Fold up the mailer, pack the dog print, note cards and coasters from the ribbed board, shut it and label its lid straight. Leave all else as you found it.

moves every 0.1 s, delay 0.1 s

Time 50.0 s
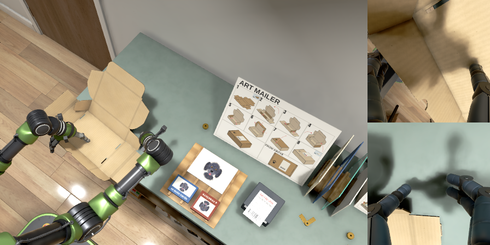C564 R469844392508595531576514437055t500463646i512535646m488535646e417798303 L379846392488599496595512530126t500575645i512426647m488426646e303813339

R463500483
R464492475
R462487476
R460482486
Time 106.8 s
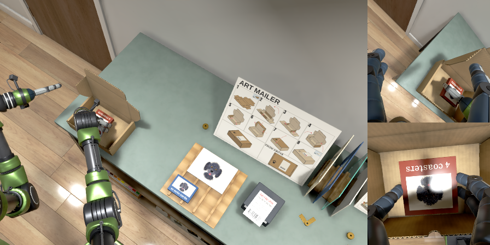C564 R410839414521593530583499444078t500453645i512548647m488548647e437781304 L362797430530567567592460498126t500575645i512426646m488426646e356811323

R500524498
R500516498
hold
hold
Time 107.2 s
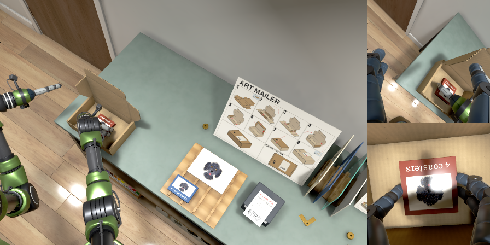C564 R410846414521593531583499444079t500453645i512548647m488549646e437780305 L362797430530567567592460498126t500575645i512426646m488426646e356811323

hold
hold
Rt500509500i500492500m500492500
Rt500499500i500499500m500499500
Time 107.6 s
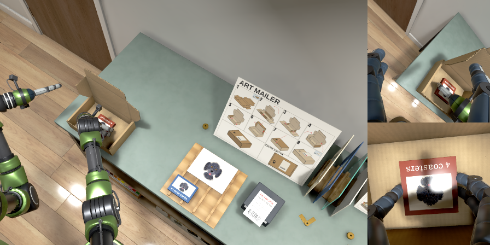C564 R410846414522593530583499444079t500453645i512549647m488549646e436779305 L362797429530567567592460498126t500575645i512426646m488426646e356811323

Rt500499500i500502500m500501500
R501502498t500498500i500503500m500503500
Rt500498500i500504500m500504500
Rt500491500i500508500m500509501
